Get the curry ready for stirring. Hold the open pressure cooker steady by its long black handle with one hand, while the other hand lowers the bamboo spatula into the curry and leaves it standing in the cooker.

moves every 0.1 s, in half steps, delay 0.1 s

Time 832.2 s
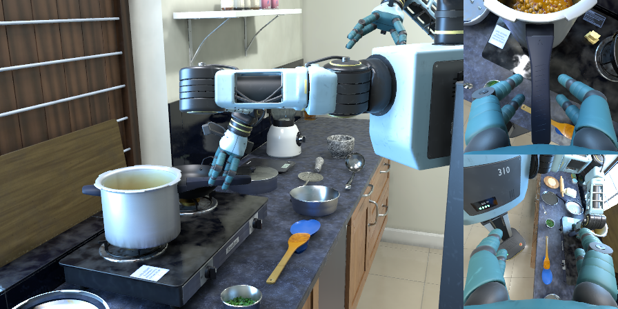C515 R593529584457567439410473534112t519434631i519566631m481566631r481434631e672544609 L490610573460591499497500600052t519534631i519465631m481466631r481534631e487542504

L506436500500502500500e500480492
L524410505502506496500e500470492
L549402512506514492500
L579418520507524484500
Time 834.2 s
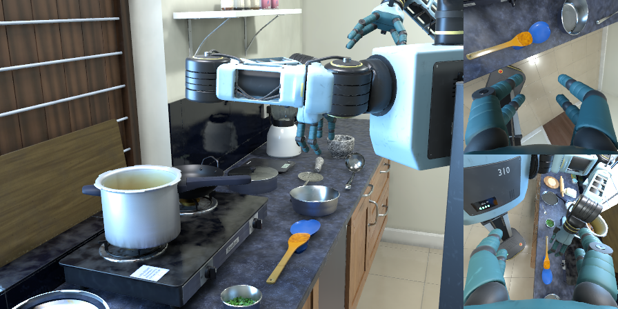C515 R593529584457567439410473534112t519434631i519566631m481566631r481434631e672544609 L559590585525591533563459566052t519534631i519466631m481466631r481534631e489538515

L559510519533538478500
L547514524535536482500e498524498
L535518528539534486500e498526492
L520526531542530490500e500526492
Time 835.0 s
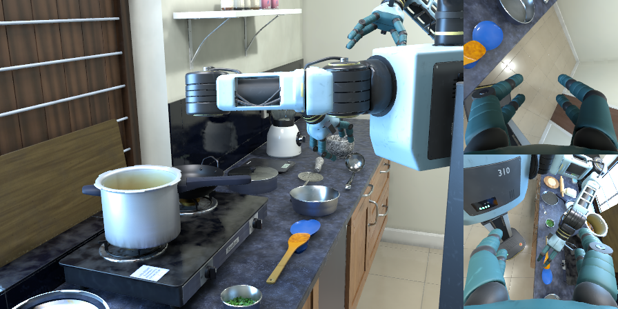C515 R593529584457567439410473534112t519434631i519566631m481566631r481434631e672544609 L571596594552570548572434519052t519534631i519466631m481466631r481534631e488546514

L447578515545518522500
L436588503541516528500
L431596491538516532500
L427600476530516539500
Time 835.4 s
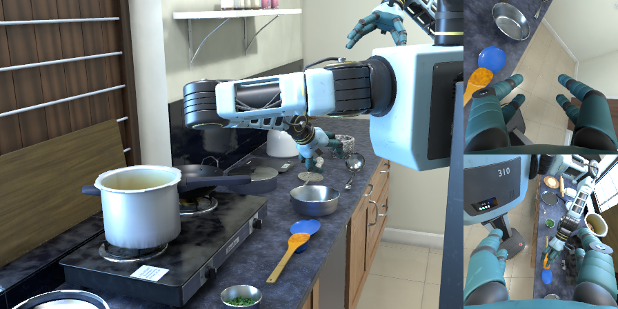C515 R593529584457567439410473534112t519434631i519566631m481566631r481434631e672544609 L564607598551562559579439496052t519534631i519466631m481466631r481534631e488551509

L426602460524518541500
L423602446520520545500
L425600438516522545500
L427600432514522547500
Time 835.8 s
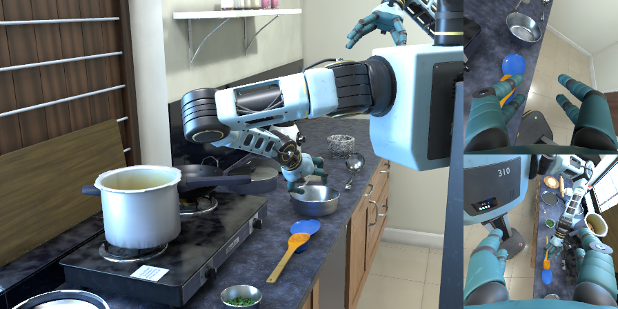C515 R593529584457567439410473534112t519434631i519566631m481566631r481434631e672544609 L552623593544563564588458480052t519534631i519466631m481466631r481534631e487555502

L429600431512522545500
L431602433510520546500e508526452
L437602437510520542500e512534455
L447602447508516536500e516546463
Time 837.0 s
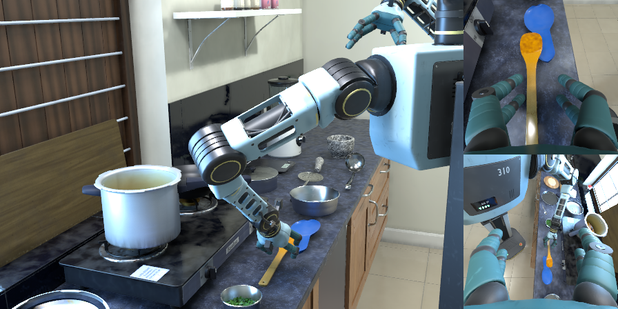C515 R593529584457567439410473534112t519434631i519566631m481566631r481434631e672544609 L532662576530571564591500458052t519534631i519466631m481466631r481534631e493571489

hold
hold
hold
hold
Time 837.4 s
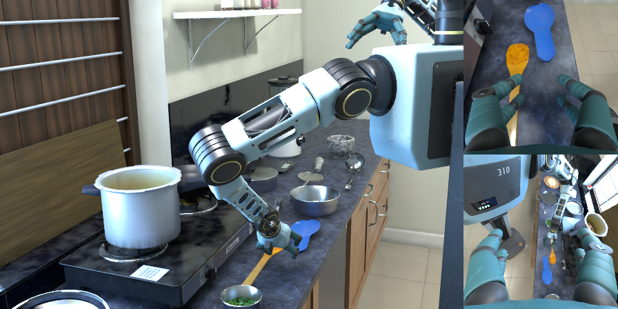C515 R593529584457567439410473534112t519434631i519566631m481566631r481434631e672544609 L532662576529571564591500458052t519534631i519466631m481466631r481534631e493571489

hold
L478498491
L453498482
L431500475
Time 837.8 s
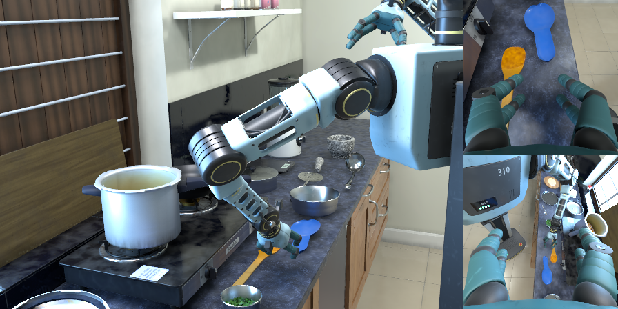C515 R593529584457567439410473534112t519434631i519566631m481566631r481434631e672544609 L531662576529571564591500458052t519534631i519466631m481466631r481534631e493571489

L418500470
L418506470500502500500e481454521
L425512472e485464527
L441526479e492484532
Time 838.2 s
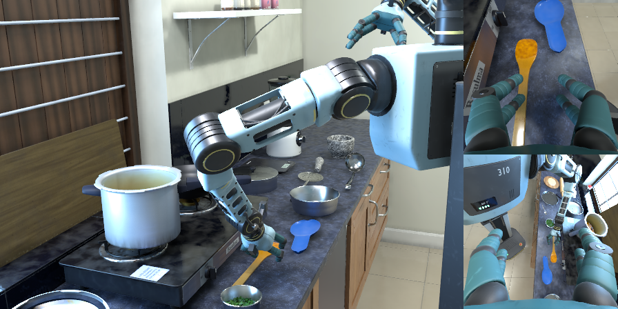C515 R593529584457567439410473534112t519434631i519566631m481566631r481434631e672544609 L520662572530571564591500458052t519534631i519466631m481466631r481534631e490564489

L459536486e498502534
L480540491
L492536496
L498524498
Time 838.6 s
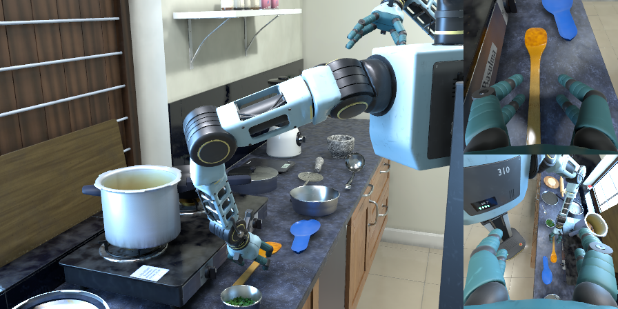C515 R593529584457567440410473534112t519434631i519566631m481566631r481434631e672544609 L512667569530571564591500458052t519534631i519466631m481466631r481534631e490563494

L500514498
hold
hold
hold
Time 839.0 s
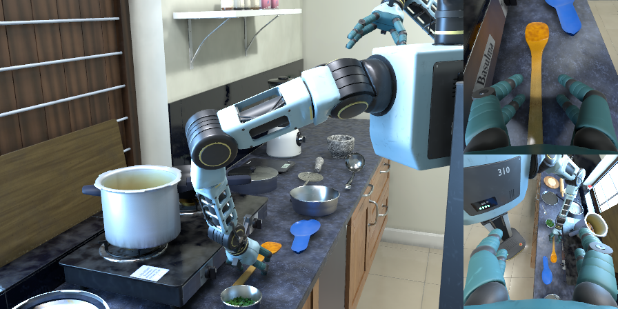C515 R593529584457567440410473534112t519434631i519566631m481566631r481434631e672544609 L511670569530571564591500458052t519534631i519466631m481466631r481534631e490565495

hold
hold
Le504510492
hold
L506502496e507516480
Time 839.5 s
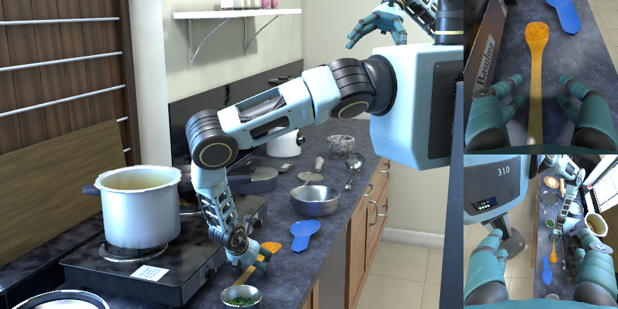C515 R593529584457567439410473534112t519434631i519566631m481566631r481434631e672544609 L511670569530571564591500458052t519534631i519466631m481466631r481534631e490565495

L516498493500496500500e509516470
L529496489502490500500
L541494488502482500500
L552494489502478500500
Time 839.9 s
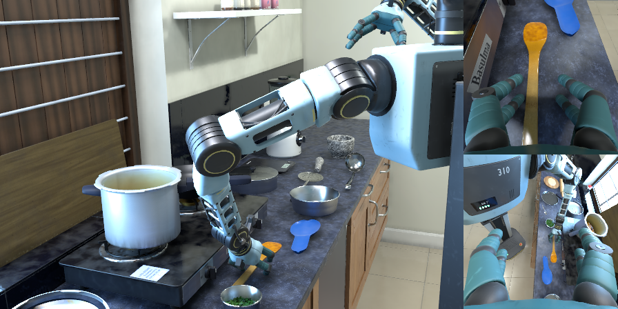C515 R593529584457567439410473534112t519434631i519566631m481566631r481434631e672544609 L514670569528571565592500460052t519534631i519466631m481465631r481533631e491567491

L556494489500474500500
L557496487500468500500
L553498483500460500500e628602376
L547498482500454502500
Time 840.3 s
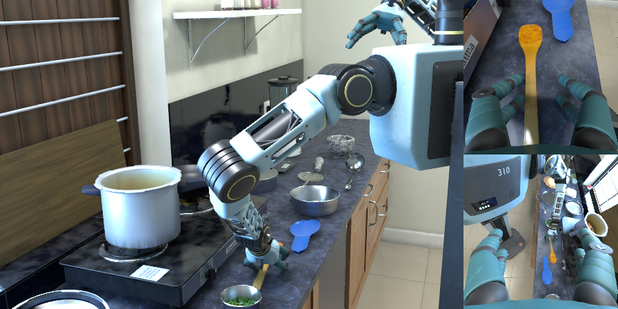C515 R593529584457567439410473534112t519434631i519566631m481566631r481434631e672544609 L524669568521570568596499472051t519534631i519466631m481465631r481534631e498576478

L533494480498456504500m500501500
L513474483494466504500
L499460488488480505500
L492460492478490503500
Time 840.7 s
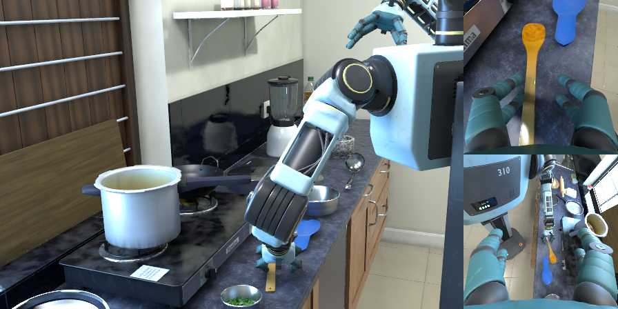C515 R593529584457567439410473534112t519434631i519566631m481566631r481434631e672544609 L528667566506571570600500492051t519534631i519466631m481466631r481534631e519589462

L492474492468496504500
L493486488458498502500
L495492486452500502500
L497496484448500503500
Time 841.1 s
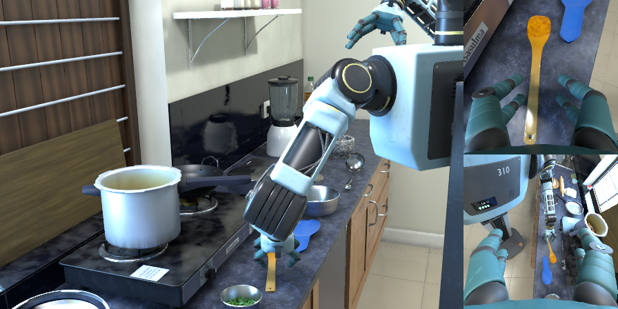C515 R593529584457567439410473534112t519434631i519566631m481566631r481434631e672544609 L527664564503582557600500495051t519534631i519466631m481466631r481534631e519589462

L495498484446500503500
L495498484446500503500
L495498484446500503500
L495498486450500502500
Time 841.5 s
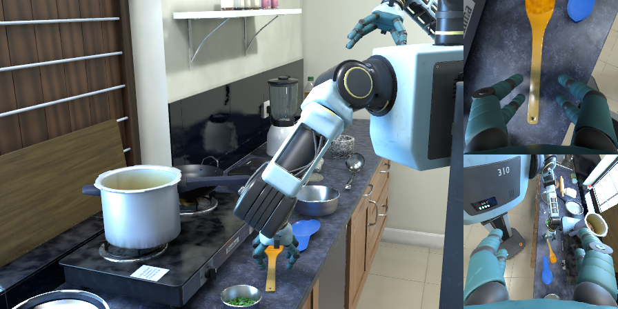C515 R593529584457567440410473534112t519434631i519566631m481566631r481434631e672544609 L526664561501595532600500495051t519534631i519466631m481466631r481534631e514591470

L495500486452500502500
L497500488458502502500
L498498490464502502500
hold
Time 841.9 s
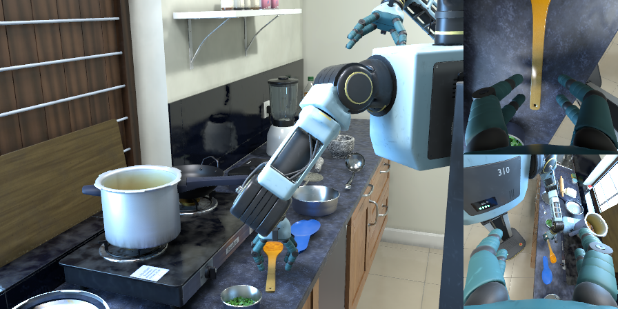C515 R593529584457567440410473534112t519434631i519566631m481566631r481434631e672544609 L525664559500600508600500495051t519534631i519466631m481466631r481534631e513594479

L500498496486500501500
hold
hold
L502498498500500500500
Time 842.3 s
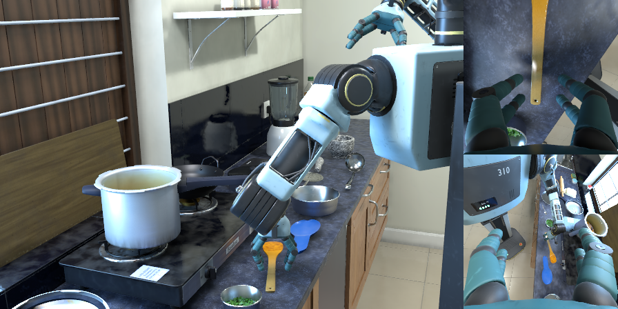C515 R593529584457567439410473534112t519434631i519566631m481566631r481434631e672544609 L525664558500600500600500495051t519534631i519466631m481466631r481534631e513595483

hold
L500498500t500501500m500499500
Lt500507502i500494502m500493502r500506502
Lt500518502i500483502m500482502r500517502
Lt500526501i500474501m500474501r500526501
Lt500524498i500474499m500475498r500526498
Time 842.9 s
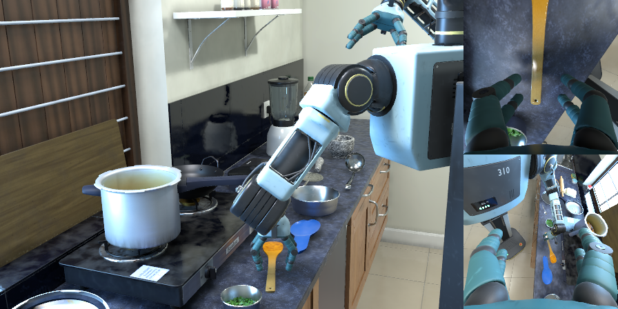C515 R593529584457567439410473534112t519434631i519566631m481566631r481434631e672544609 L525664558500600500600500494065t519542633i519460632m481459633r481540633e513595484

L502500498
hold
Li500497499
hold
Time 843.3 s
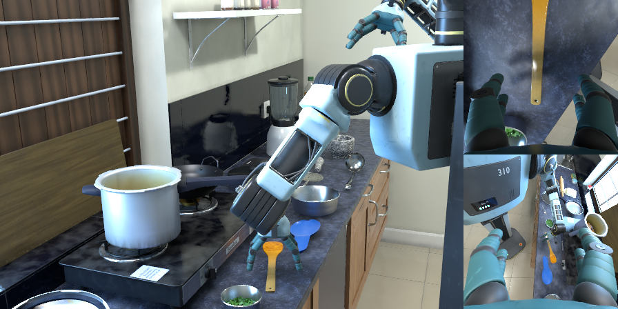C515 R593529584457567439410473534112t519434631i519566631m481566631r481434631e672544609 L525664558500600500600500494111t519565631i519435632m481436631r481565631e513595484

L502498498500494500500t500492500i500508500m500508500r500492500
L502498498500480500500t500488500i500512500m500512500r500488500
L502500498500460500500t500489500i500511500m500512500r500488500e522514497
L502500498500440500500t500489500i500510500m500511500r500489500
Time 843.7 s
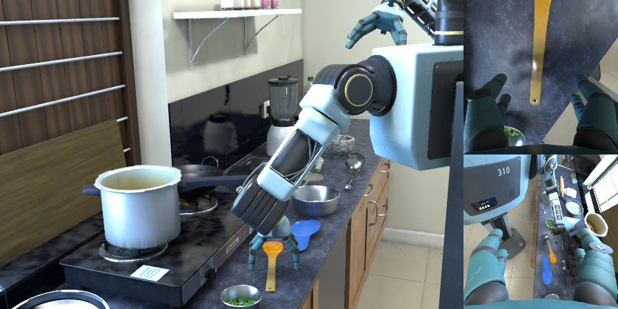C515 R593529584457567439410473534112t519434631i519566631m481566631r481434631e672544609 L525664558500600500600500500097t519556632i519443632m481443631r481557631e513595484

L500500498500426500500t500489499i500510499m500511499r500489500
L500500498500412500500t500489494i500510498m500511494r500489495
L502498498500404500500t500488487i500510492m500512488r500489489e532520496
L502500498500398502500t500485482i500514485m500517482r500483482e516512499
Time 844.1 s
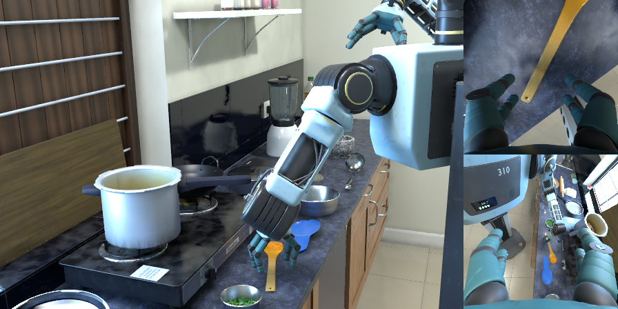C515 R593529584457567439410473534112t519434631i519566631m481566631r481434631e672544609 L525664558500600500592500538071t519542628i519455630m481457628r481544629e518598483

L502498500500394502500t500487486i500516483m500514485r500486485e510506502
L502500500500392502500t500491491i500513486m500510489r500489488e500502502
L500498500500392500500t500497497i500508491m500504496r500496495e502502502
L502500498500392500500t500499498i500503496m500502497r500498497e502502502
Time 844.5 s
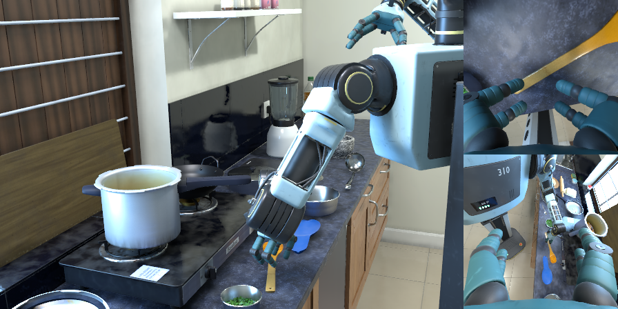C515 R593529584457567439410473534112t519434631i519566631m481566631r481434631e672544609 L525664558500600500557500582038t519527611i519472613m481473612r481528612e520600482

L502498498500390500500i500501500m500501500r500499500e500500502
L502500498500390500500t500497498i500503499m500504498r500496498e504502502
L502498498500390500500t500500501i500501499m500500499r500499499e502502502
L500500498500390500500t500501501i500500499e500502502
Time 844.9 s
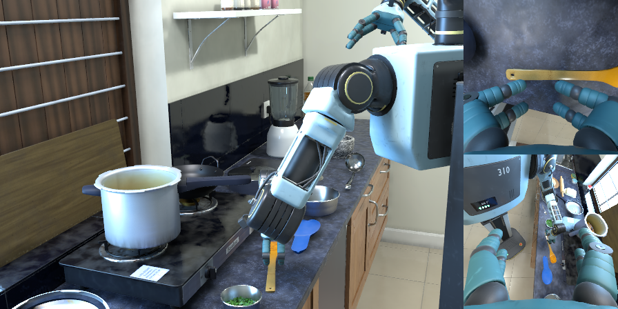C515 R593529584457567439410473534112t519434631i519566631m481566631r481434631e672544609 L525664558500600500503500600034t519525609i519475611m481475610r481525611e520600482

L500498498500390500500e502502502
L500500498500392500500e500500502
L502498498500392500500e504502502
L502500498500394500500e502502502
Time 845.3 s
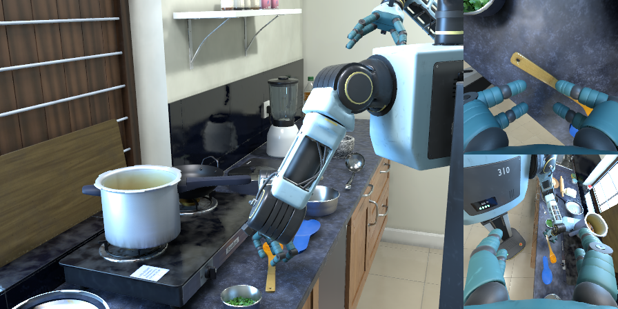C515 R593529584457567439410473534112t519434631i519566631m481566631r481434631e672544609 L525664558500600500447500585036t519526611i519474610m481474610r481526610e521600482

L502498498500396500500e498500502
L502498498500402500500e502502502
L502498500500410500500e498500504
L502500500500420500500e500500504
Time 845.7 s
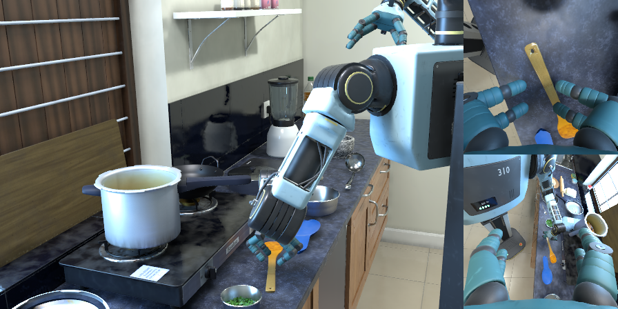C515 R593529584457567439410473534112t519434631i519566631m481566631r481434631e672544609 L525664558500600500411500545036t519526611i519474610m481474610r481526610e521600482

L500502500500436500500
L498512500500458500500
L498522504
L496530506
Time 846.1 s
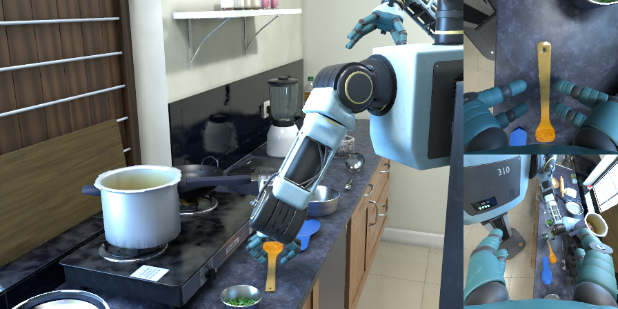C515 R593529584457567439410473534112t519434631i519566631m481566631r481434631e672544609 L524665558500600500401500513036t519526611i519474610m481474610r481526610e521600482

L496534508
L496534508
L496530506e495502514
hold
